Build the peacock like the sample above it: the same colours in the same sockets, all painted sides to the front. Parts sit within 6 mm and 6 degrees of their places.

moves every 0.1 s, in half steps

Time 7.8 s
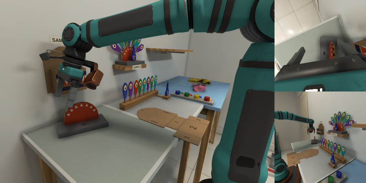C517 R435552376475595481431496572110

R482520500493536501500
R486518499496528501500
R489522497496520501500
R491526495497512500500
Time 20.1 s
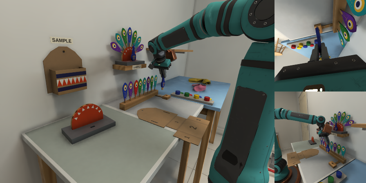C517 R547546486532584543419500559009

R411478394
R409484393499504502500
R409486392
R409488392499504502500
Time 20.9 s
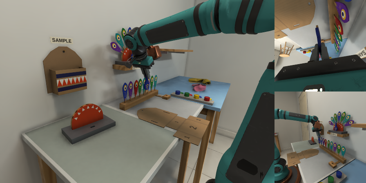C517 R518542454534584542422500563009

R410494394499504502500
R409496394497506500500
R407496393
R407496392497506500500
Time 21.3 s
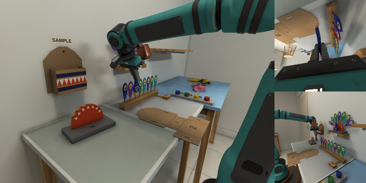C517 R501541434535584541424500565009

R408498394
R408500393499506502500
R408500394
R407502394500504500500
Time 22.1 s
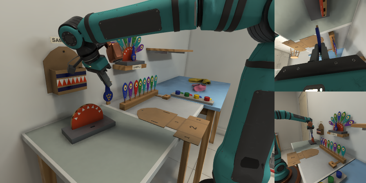C517 R471542400537584539427500568009

R422536410499504502500
R433550423
R451558446
R468560464
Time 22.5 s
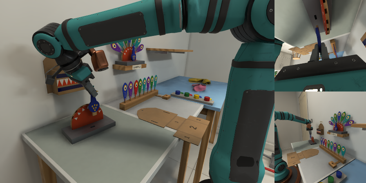C517 R460550388537584539428500569009

R485554482
R495548492
R501532498
hold
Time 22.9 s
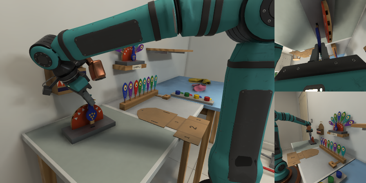C517 R458558386537584539428500569009

hold
hold
R502498501500502500500
hold
hold
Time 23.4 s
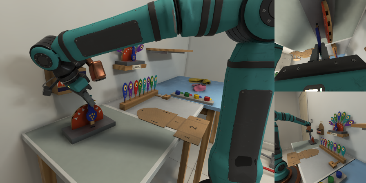C517 R458558386537584538429500570009

hold
R503498499
hold
R504498500
R505498503
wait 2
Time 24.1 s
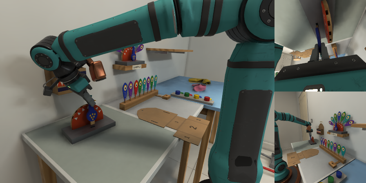C517 R459558387538584538429500570009

hold
hold
R503504499500498500500
R503512499
R502518501
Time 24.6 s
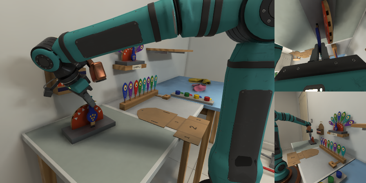C517 R459560387537584539428500570009

R502518501
R502518501
R503518499
R503520499
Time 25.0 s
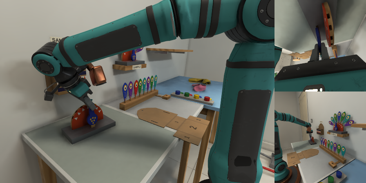C517 R459563387537584539428500570009

R503518499
R503512499
hold
hold
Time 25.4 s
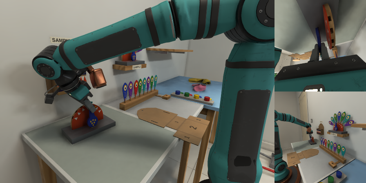C517 R459565387537584539428500569009

R502500501499500502513
hold
hold
hold
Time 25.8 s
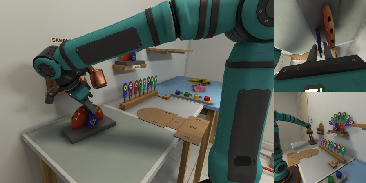C517 R459566387537585538428500569022

hold
hold
hold
hold
R507476504
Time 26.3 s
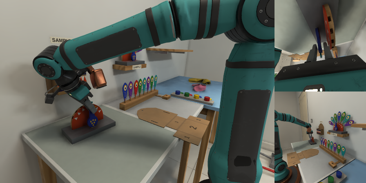C517 R459565387537585538428500569022

R511454509
R517426515
R522412521498498503500
R532412536493498507500
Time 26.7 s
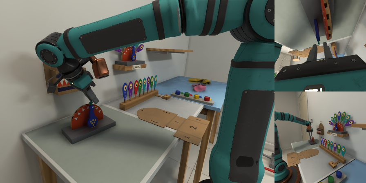C517 R461554389536585538428500569022

R545422553487496513503
R558440577481494519500
R567458592476492525500
R571474601474492531500
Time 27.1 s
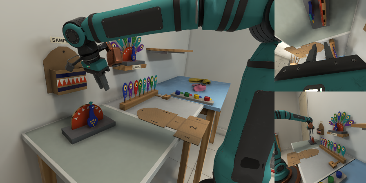C517 R469545400527591530426500567025

R570484600471492533500
R566490597470490535500
R563492592468490536503
R560494591468490536500
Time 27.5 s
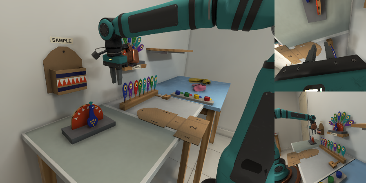C517 R481543418505599511422496563028

R561496591469490535500
R560496594471490533500
R561496600471490534500
R557498605472492530500
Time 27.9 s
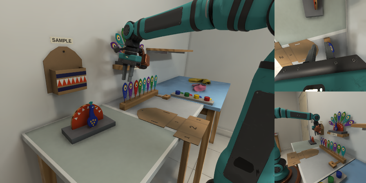C517 R491543434485599493420492559028

R552502610476494528500
R536508605480494522500
R520512595485496518503
R504514578491496512500
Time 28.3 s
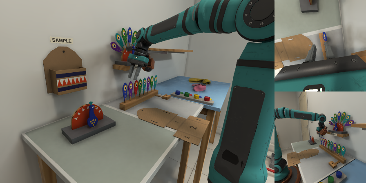C517 R496544451473594481419488558031

R494514557495498507500
R493508535
hold
hold
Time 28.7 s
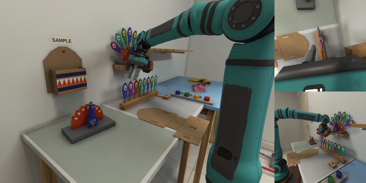C517 R495546457471593479419488558031

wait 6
R498496496
hold
hold
hold
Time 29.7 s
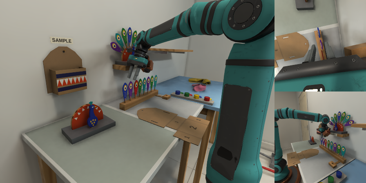C517 R495546457471593479419488558031

R498518496
R496536497
R495552498497502499500
R494552501
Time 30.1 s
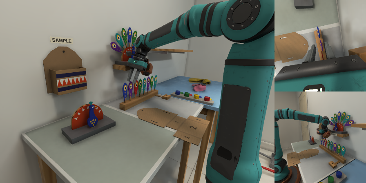C517 R494552457471593479419488558031

R496542502
R498530501500500500500
hold
R499504498
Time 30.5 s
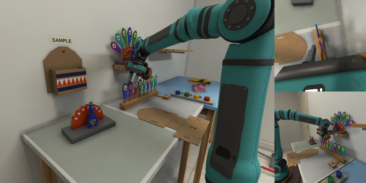C517 R494557458471593478420489558031

hold
R501498497500500500469
R501498497
hold
